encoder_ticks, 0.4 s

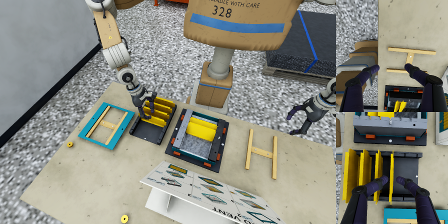R joints 78 50 -106 90 -50 6 136, 395 -287 93, 4 34 -94, 99 -13 0, 17, tips 0 -17 146, 0 17 146. L joints 88 51 -106 111 -70 -5 -31, 342 308 143, 0 -9 -100, 100 1 0, 55, tips 0 36 146, 0 -36 147. Torso joints 668. Base. Camera 798 -99 740, -55 -14 -82, -24 97 -1
2936,2613,844,3068,1475,2115,3599,17,0,-17,146,0,17,146,3048,2628,845,3306,1256,1989,1694,55,0,36,146,0,-36,147,668,0,0,2048

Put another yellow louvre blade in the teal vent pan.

2882,2584,838,3006,1518,2114,3565,17,0,-17,146,0,17,146,3048,2628,845,3306,1256,1989,1694,55,0,37,146,0,-36,147,668,0,0,2048
